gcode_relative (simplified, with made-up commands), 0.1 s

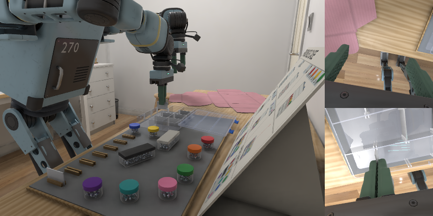R 454 6 66, 0 0 -100, -16 -99 0, 1. L 472 205 170, 6 -1 -100, -15 -99 0, 90. Base. Camera 698 -790 265, -28 92 -26, 96 29 0

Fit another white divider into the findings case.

T1 G91 G1 X0.1 Y-0.1 Z-5.9 A0.0 B0.0 C0.0 S0.0
